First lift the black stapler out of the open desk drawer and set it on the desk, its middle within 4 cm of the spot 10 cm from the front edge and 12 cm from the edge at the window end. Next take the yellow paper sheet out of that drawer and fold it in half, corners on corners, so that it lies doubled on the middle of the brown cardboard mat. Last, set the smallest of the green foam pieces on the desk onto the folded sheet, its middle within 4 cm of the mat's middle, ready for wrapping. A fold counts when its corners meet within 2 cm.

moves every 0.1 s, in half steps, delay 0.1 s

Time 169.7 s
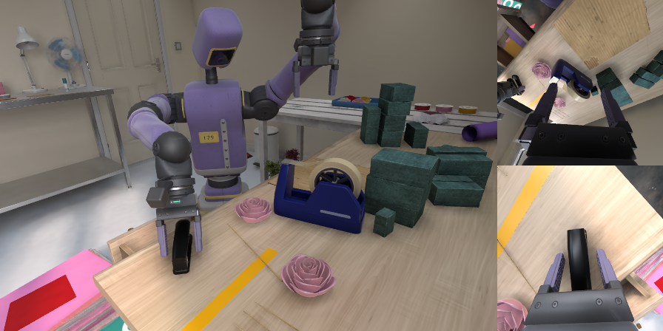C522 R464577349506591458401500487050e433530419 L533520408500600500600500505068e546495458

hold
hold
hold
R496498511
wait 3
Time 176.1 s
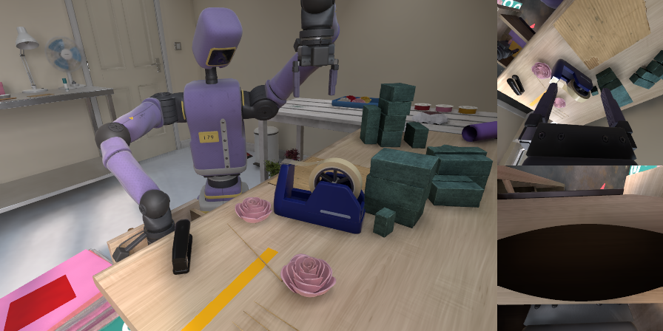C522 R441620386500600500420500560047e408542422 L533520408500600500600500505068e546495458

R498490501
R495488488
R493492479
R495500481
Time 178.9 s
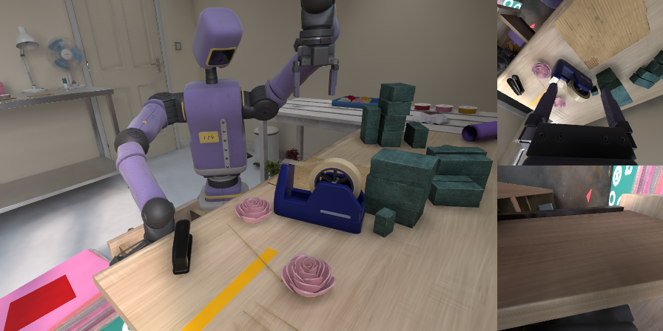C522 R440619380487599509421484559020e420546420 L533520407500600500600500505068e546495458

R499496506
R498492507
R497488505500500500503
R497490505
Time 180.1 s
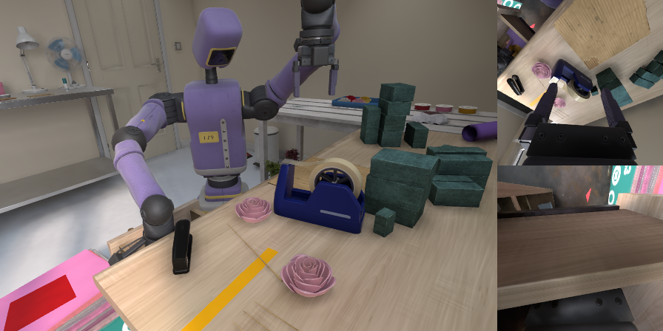C522 R440617381488599510421484559005e419545420 L533520408500600500600500505068e546495458

R497488505499500498509
hold
R498498504500500500500
hold
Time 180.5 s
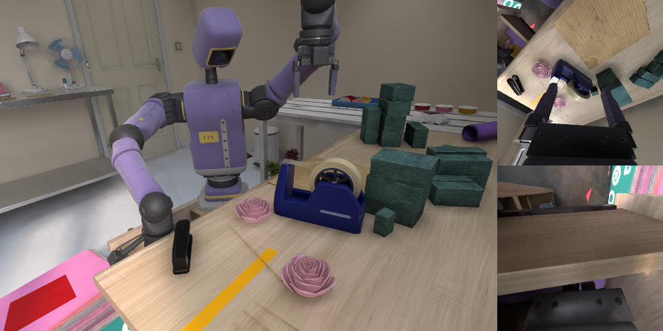C522 R439616381488599509421485559009e418543420 L533520408500600500600500505068e546495458

hold
R497494505
R497492505500500500494
R497494505500500500494
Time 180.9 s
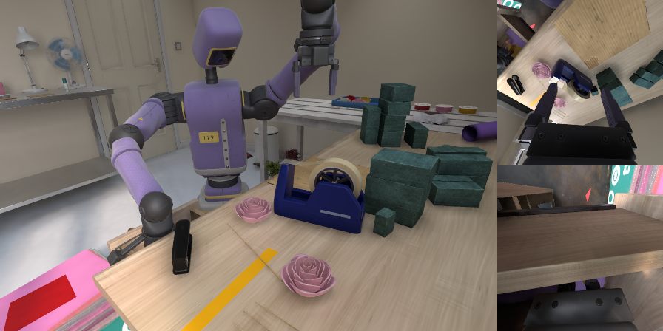C522 R439615381488599509421484559012e418543420 L533520407500600500600500505068e546495458

R498498504500500500494
R498498504500500500495
hold
hold
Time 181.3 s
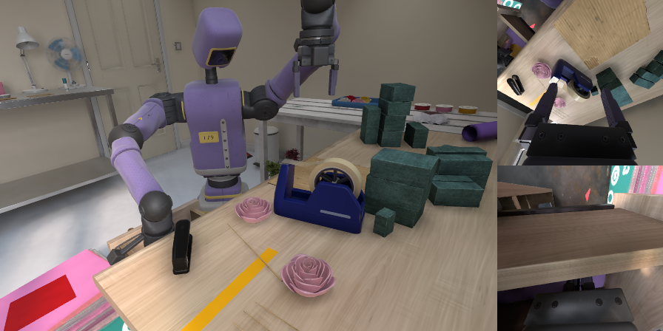C522 R439615381488599510421484559002e418543420 L533520407500600500600500505068e546495458

hold
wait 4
R497498505
hold
hold
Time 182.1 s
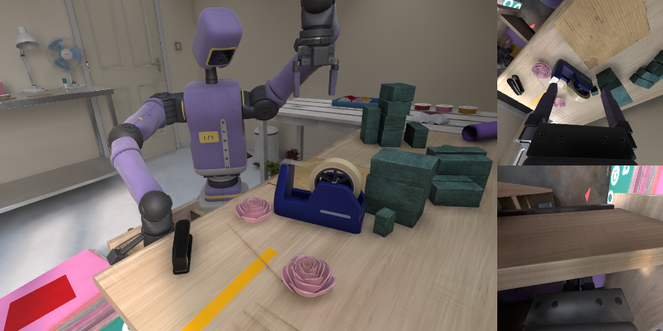C522 R439615381488599510421484559002e417543420 L533520408500600500600500505068e546495458

hold
R501490504497502497500 L501502504499504498500
R501480504492502494500 L506506508499508498493
R499468506490502488500 L512512511500516497500e516520494
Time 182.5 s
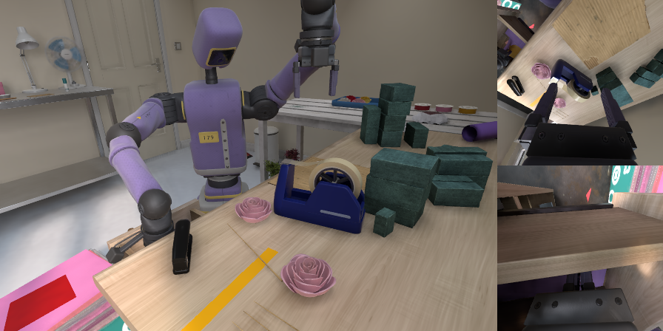C522 R439613382490599507421488560002e415541420 L534521408500600500600500502068e547496458

R501454504485504481500 L519518513499524496487e523528497
R501440504482506478500 L524522517498528494500e525528505
R502428506484506477500 L526524520496532493493e525524511
R499420508486506480500 L529526520496534493500
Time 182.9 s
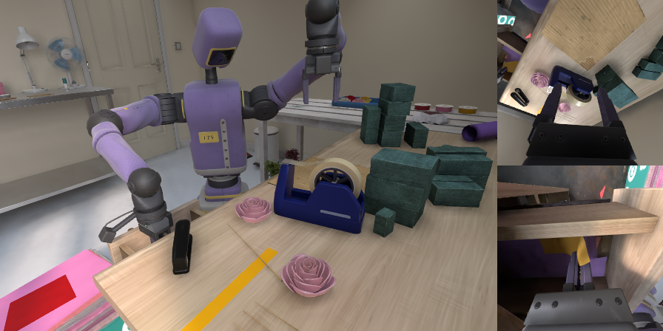C522 R440603382503600496423505563002e405534423 L539525410504600498599496484049e552501460

R496416511490504488500 L531526519498536491493
R493408514495504494500 L530526517498534491500
R491402515499504496500 L530524517498534491493
R496402511 L528524518496534493500
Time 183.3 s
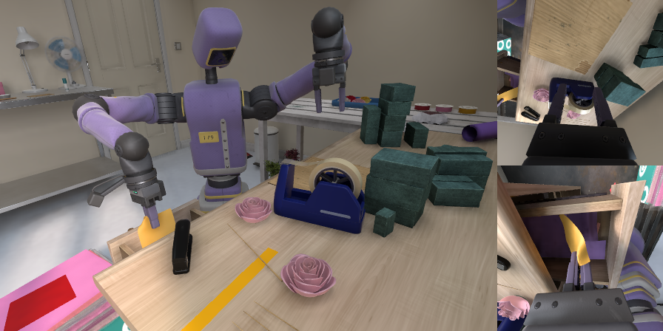C522 R439583384511599489426516565002e395525428 L546531414509599494590489458035e558507465

R502404506 L527524517498534494495
R511404501500498500500 L527526517501534494500
R520404499500496500500 L527526517502534493496
R527410501500494500500e534458498 L524524517503534495500
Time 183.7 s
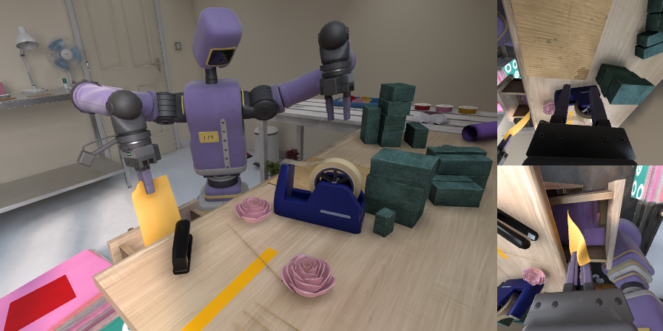C522 R440562385512599489426517565002e395517431 L552538417512599491575485436025e563514469

R535418508499492498500 L521522516505534496497
R546426522497490497500 L520522515505534496500e508528504
R558438535497490497500 L520522515506534498496e507526502
R565450548499488496500 L521522516507534496500e506522508
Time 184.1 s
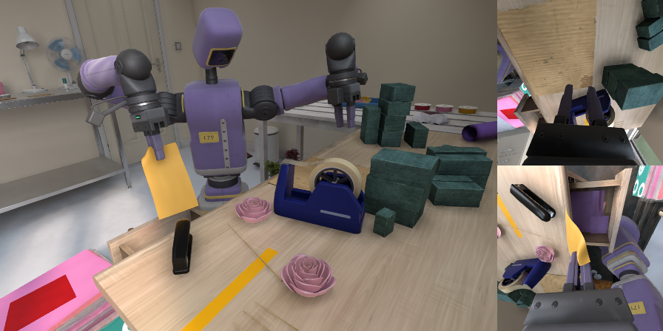C522 R450544388514598488422518560002e401508431 L557543420512599491555486417018e566521472

R571460555499486496500 L521522516506534495496
R571470558499486496500 L520522515505534496500
R572480560499486496500 L520522515506534498497
R576490561499486493500 L520522515507534496500
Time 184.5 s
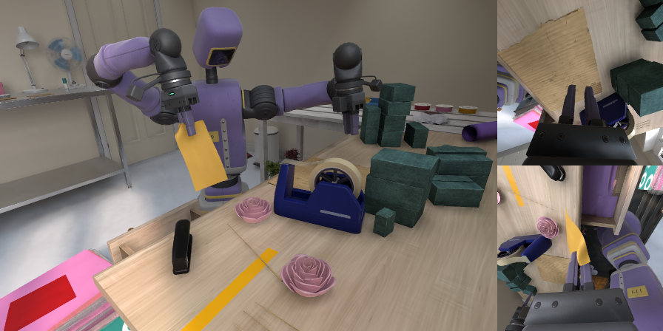C522 R468536401518598488416521550002e410500432 L563549424512599493527490404011e568528476

R578498563499486493500 L520522515507534496500
R578500563499486493500 L521522513505534496500
R578502563498486494500 L521522513505534496496
R579504562499488496500 L520522515507534496500
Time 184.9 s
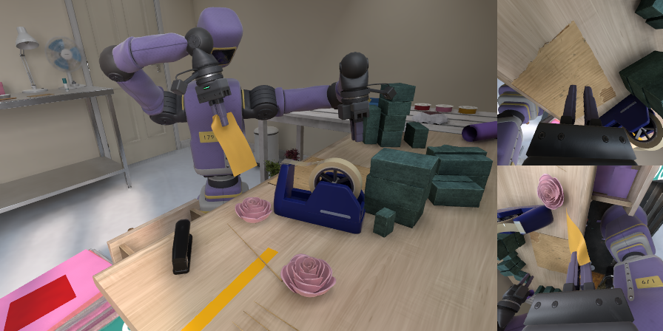C522 R485536415522597489412525541002e420497432 L568555427512599494501494400004e568532480

R578506560501488494500 L520520515507534496495
R576508554499488493500 L519518513506532498500
R572510547498488494500 L515516511503526497500
R570516541499490496500 L509512508503518497500
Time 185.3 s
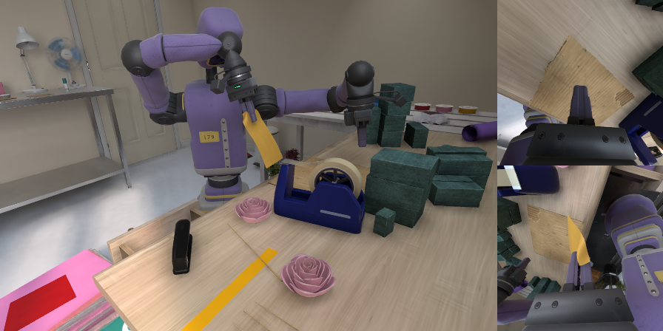C522 R500537425526596490410528534002e430495433 L573559429513599496479499402000e568535482

R569518537499492496500 L505506506502512499500
R559516531499492496500
R551514528499494496500
R535510520499496496500
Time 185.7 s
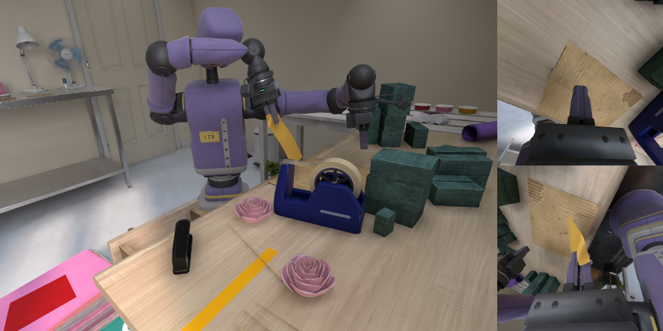C522 R515541433528596491409530528002e444496435 L574561430513599496471500404000e568536483

R520506512
R508502506
hold
R498498501
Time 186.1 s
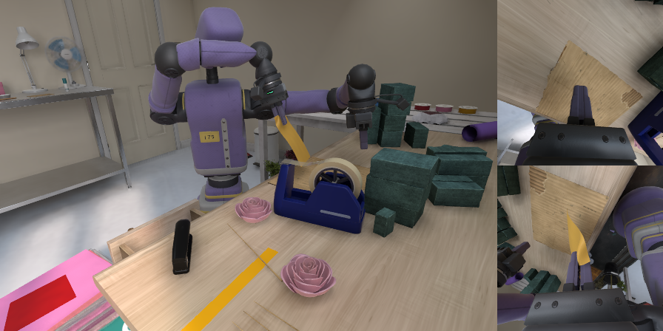C522 R519543435530595491409531527002e449497436 L574561430513599496472500404000e568536483

hold
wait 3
R497500500 L497496505
hold
L497498503
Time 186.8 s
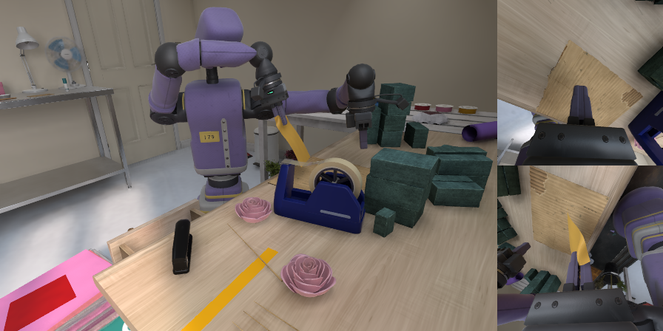C522 R519543434530595491409531527002e449498436 L574560430513599496472500404000e568536483

R497498503
hold
R497500503 L494500502501500502510
R498502504 L486502501502500506507
R498504504 L476508502503498513513
R499508506501498502500 L463512502505496519500
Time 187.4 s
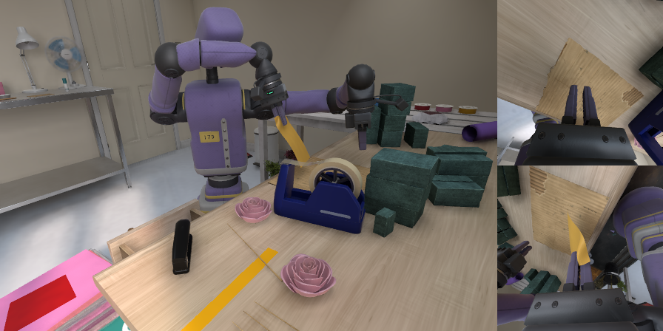C522 R519543435530595491409531527002e449498436 L572561430511599497472500404010e568536483

R501510507 L452518501506496526525
R501510507 L443522500508496532500
R501510507498500501500 L439524501511496535521
R501510507500500503500 L437524502509496536500
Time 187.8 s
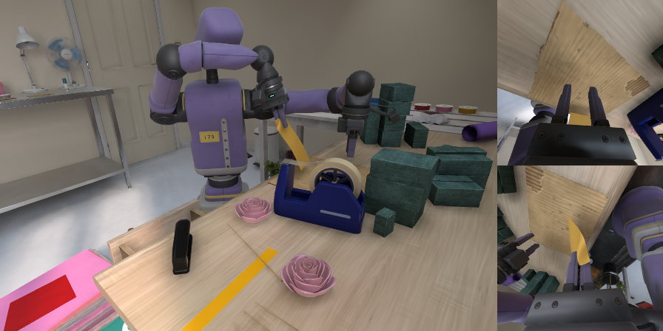C522 R520545436529595492408530527002e450498436 L563565429492600502475500403029e568535482

R501508507 L452516501506498529500
Re505516491 L477506501
Re504524483 L493500504501500504503
R497502503 L481508505502498512500
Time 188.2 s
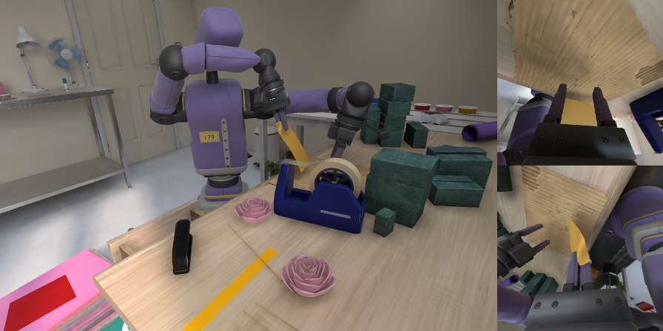C522 R520547436527596492408529527002e451500436 L553569429473596507476500403041e568535481

R499508506 L461520503505498525500
R502510506 L454522504507500531500
R507508505 L458520503507500528500
R514506501500500497500 L470514504505500522500
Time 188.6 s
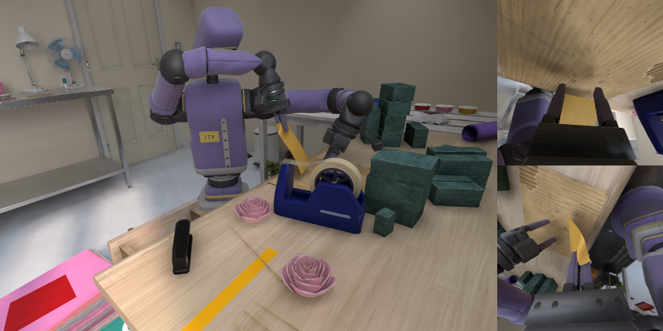C522 R521549437527596492408529527002e452502435 L547573429459591510477500403044e568536481

R522504498498500494500 L480508504503500513500
R529502494495500488500 L488504502501500507500
R534500491496500485500e517522496 L494500502500500503500
R531502490494500484500e515530490
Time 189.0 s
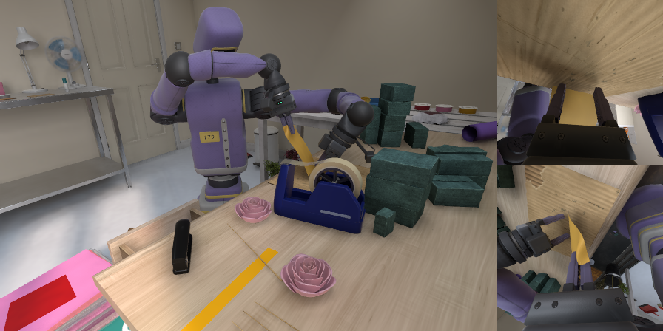C522 R527550436533594490410534526002e456505435 L542576430449585512477500403044e568536480

R528506493494500484500e511526491
R522508495496500485500 L498496501
R516510497497500487500
R510510500497500490500
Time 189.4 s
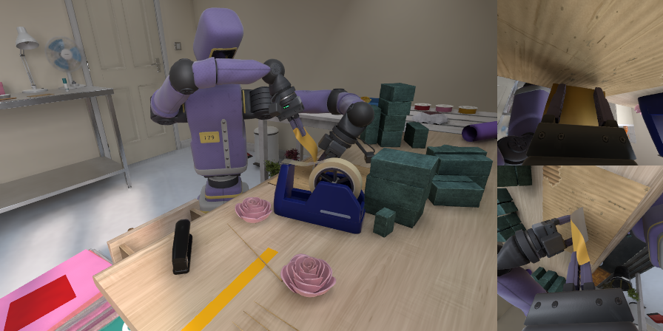C522 R533551434542590488414544525002e457508434 L542576430449585513477500403044e568536480

R503508500498500494500
R498504501
R498500501
hold
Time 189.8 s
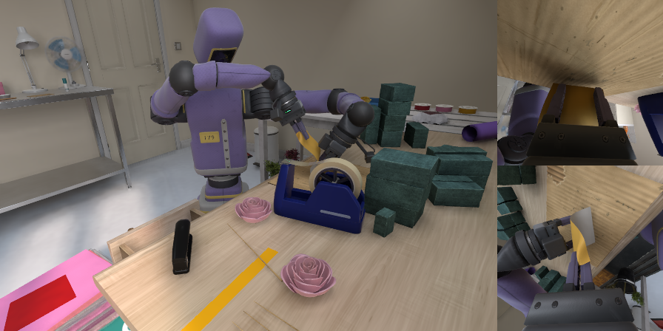C522 R534554434546588487416548525002e457509433 L542575430449585512477500403044e568536480

hold
R497502503499500498500
R498504501499500496500
R500508500498500494500 L500498503
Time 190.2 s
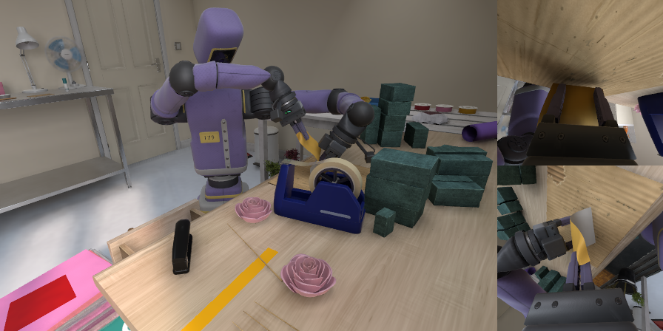C522 R535554434547587486416549524002e457509433 L542575430449585512477500403044e568536480

R500510500498498494500 L501498502
R502510499498498491500 L506498501499500498500
R503512497498498488500 L510496500498500494500
R506512495496498485500 L514496499498500491500
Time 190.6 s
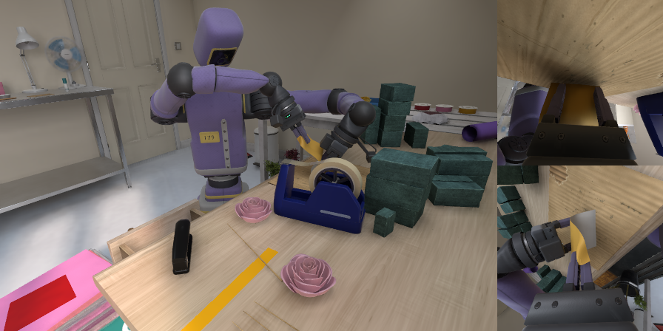C522 R535557433552584486419554523002e456510432 L544575429449585512477500403044e568536480

R509512495496498485500 L520494496498500488492
R509514495496498485500 L525490495497500484500
R509514495496496485500 L531486493495500481490
R508514494494496484500 L538480492494500474500
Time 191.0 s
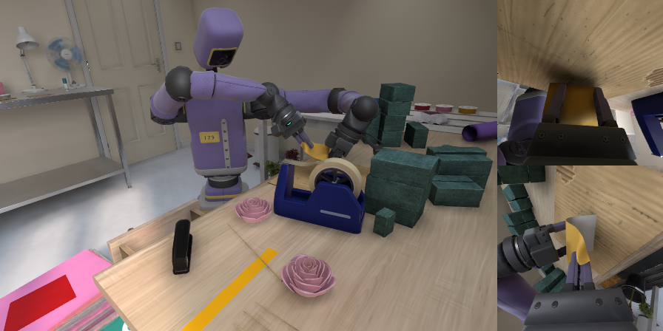C522 R538560431561578484425563520002e454512430 L549574428458590510477500403036e568535480

R509514495494498484500 L541478493493500469490
R506510498497498487500 L533480493494500474490
R503508500498498491500 L525484495495500481494
R500504500 L513490500497500490500
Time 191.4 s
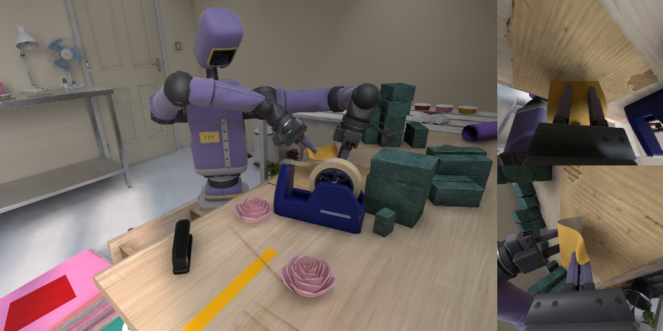C522 R540563430569570484432571516002e454514429 L557570426476597506477500403024e568534479

L501496502499500496500
hold
hold
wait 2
R497496503 L494498505500500503503
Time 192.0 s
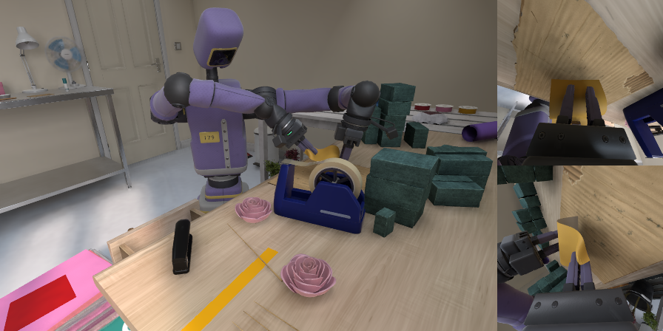C522 R540563429570570484432572516002e454515428 L558569426480598505477500403018e568534479

R495492504501500504500 L488498505502500509500
R495488504502500509500 L482496507504500515500
R495488504502500509500 L478496508504500517500
R495488504502500509500 L476498509504500517500
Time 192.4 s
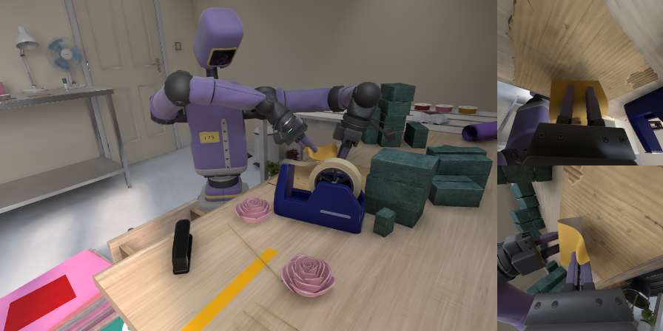C522 R540561430566573484429568517002e454514429 L555569427470595507477500403018e568534479

R495488504502500509500 L476500509504500517500
R497488503501500507500 L476506509503500513497
R497492503502500506500 L478512511502500509500
R497494503501500504500 L479512509501500507500
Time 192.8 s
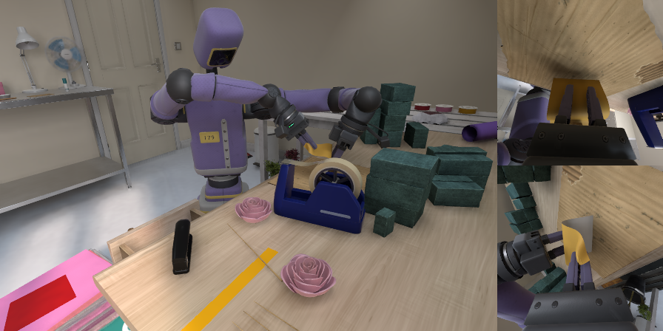C522 R540559430562577486425563518002e455513430 L550571428461591510477500403018e568535480

R497496503501500504500 L484512508501500504500
L488514507
R497502503 L493516504499500498500
L495512504
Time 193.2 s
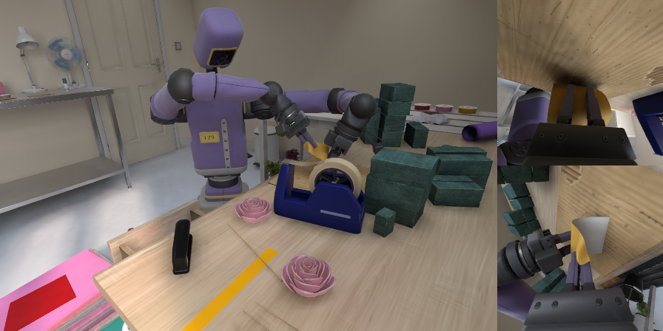C522 R540559430560579486423562518002e456513430 L548574429459591510477500403018e568536481

R497502503 L498508504500500497540
L498504504500500497500
hold
hold
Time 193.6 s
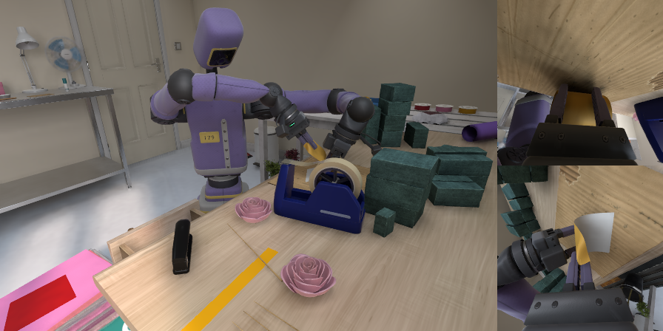C522 R540560430560579486423562518002e456513430 L548576429460591510477500403045e568536481

hold
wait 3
R498500501 L503498500499502498495
R500500503499502498500 L509498498498504494485
R498502504497504497500 L517496496498508491500
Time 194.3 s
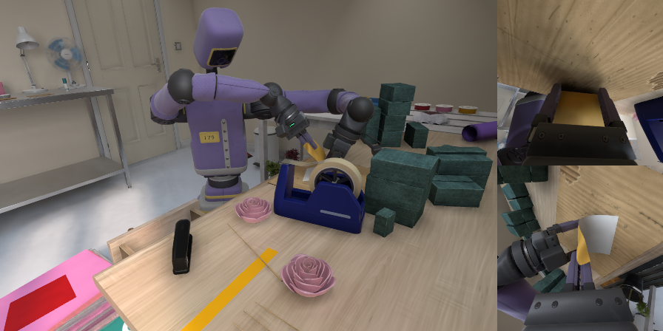C522 R540560430560579486423562518002e456513430 L548576429461591510476500403058e568536481

R498504504499506496500 L525496495495510488473
R498508501498504494500 L526492494494508484500
R500514500496502493500 L526488491493506479487
R500518500497502490500 L525482490492502475500
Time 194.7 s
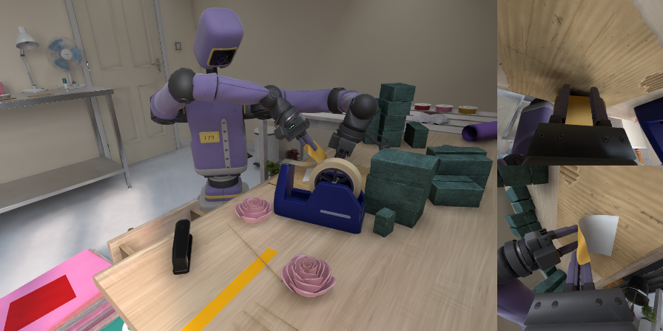C522 R540561430562577483426564520002e456513431 L554575428470595509470500405031e568535480

R500522503498500488500e495524488 L524478491492500471492
R500522503498500488500e496532485 L515476496490500469500
R500522503495500488500e497532487 L506474498490500472496
R498522501495500488500e498532488 L498472501490500472500
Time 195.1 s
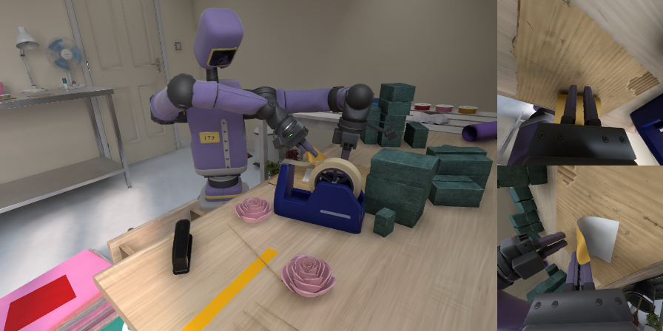C522 R541567429569570481432571519002e455518428 L559570425493600502469500405004e568534479

R497520503497500490500e498534488 L491472502490500472495
R497516503499500493500e494534489 L490478503493500479500
R498510504499500496500e496528493 L493484504497500487500
R500504503 L497492503499500493500
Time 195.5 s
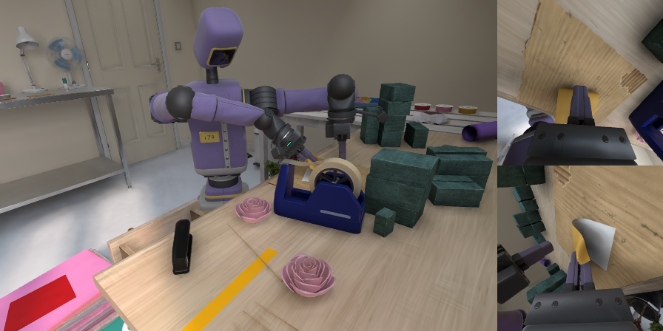C522 R541571429573565480437576518002e454524426 L558565425510599496469500405000e568533479

R498500501499500498500
hold
hold
R494502502 L493500504499500498500
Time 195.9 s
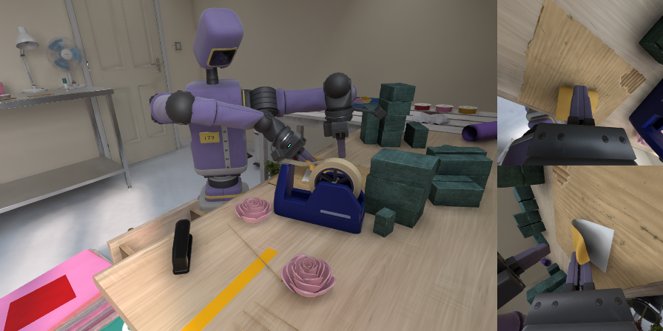C522 R541571429574564480438577517002e454526425 L558565425513599496469500405000e568533479

R494506502500496497500e492518494 L487504506499500496500
R493510501500494497500e491526492 L481506508498500494500
R492514499499494498500e488528492 L478506508496500493500
R492512499497494497500e492528494 L478508508496500493500
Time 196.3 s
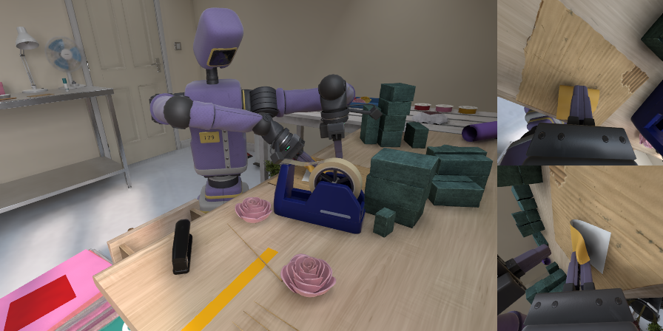C522 R540573429575564482438577515002e452530424 L555566426517598495469500405000e568533479

R492510499499496496500e486524493 L478508508496502493500
R493506501500496497500e495522497 L482504507498500494500
R496504501e496518498 L487502506499500496500
L491502505
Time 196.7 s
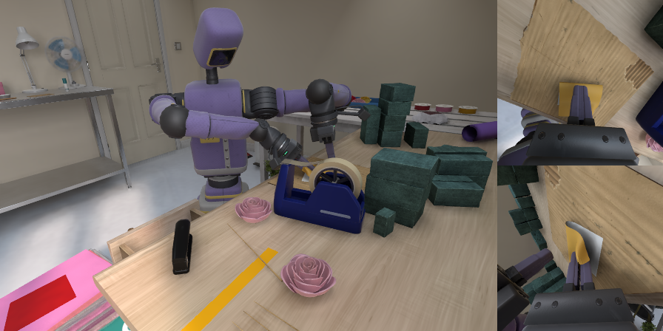C522 R539575429577562484439579513002e449535423 L551568427522597493469500405000e568533478

hold
hold
hold
L497506503
Re500514500 L496516501
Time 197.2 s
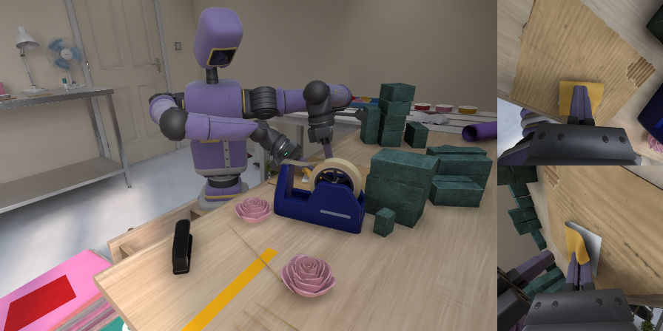C522 R539576429577562484439579513002e449535423 L551568428523597493469500405000e568533478

R498498504499502498500 L496526501
R498498504499506498500e504518502 L496532501
R499498506e504514502 L498528501
R501498504500504500500 L501524502
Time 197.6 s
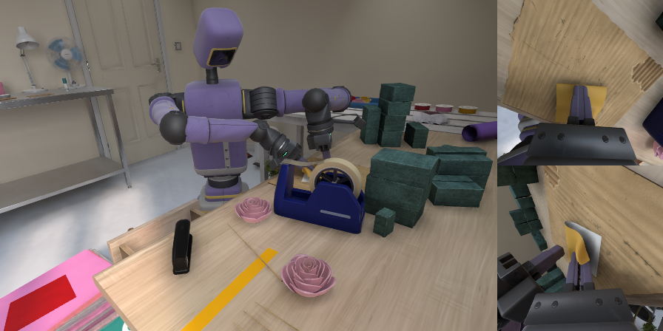C522 R539576429577562482440579514002e449538423 L550574427523597493469500405000e568534479

R500498503500504500500 L503518500
L506512501
L504508502
R497500503500502500511 L501504502
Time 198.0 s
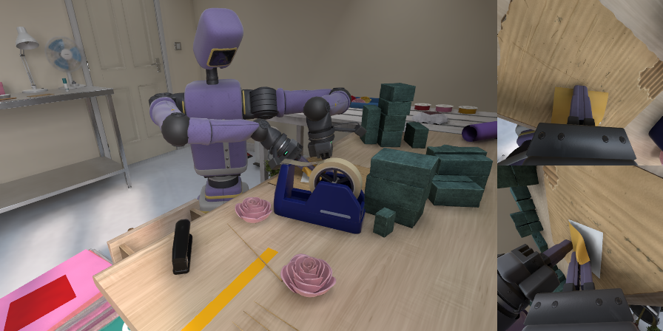C522 R539576429576562481440579515002e450539423 L551578427523597493469500405000e568535479

hold
L500500500
hold
hold
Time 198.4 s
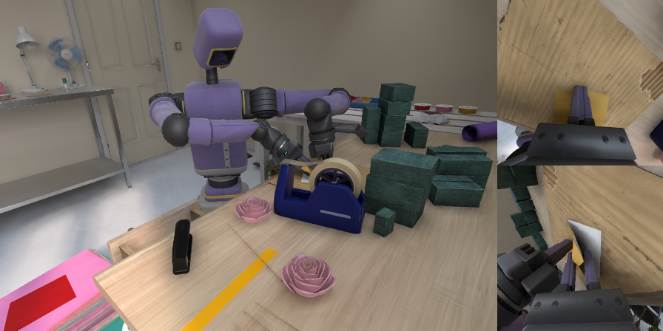C522 R539576429576562480440579515013e450539423 L552579427522597493469500405000e568535480

hold
R497496503500500500504
R494492505500500500510
R489490506
R482488507499500498505
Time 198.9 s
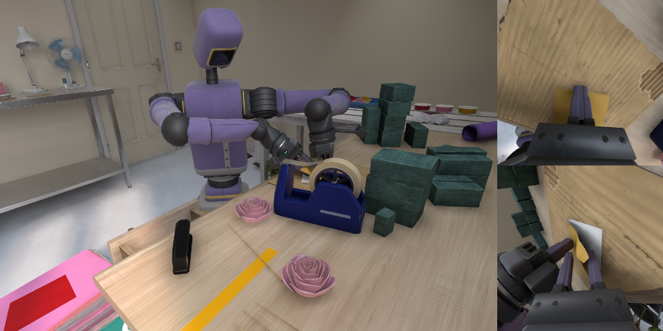C522 R539575430576562480440579516022e450538423 L552579427522597493469500405000e568535480

R476486509
R472486510
R469484510501500502500
R466482509
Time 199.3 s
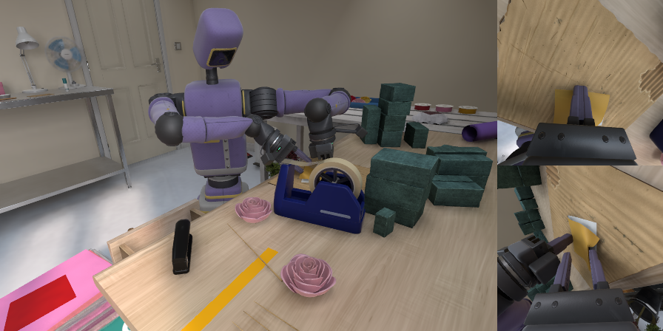C522 R533572431576561480441579515027e444537421 L552579427522597493469500405000e568535480

R462482510500500503500e474478493
R461480509501498504503
R468482505
R478488505503500503500
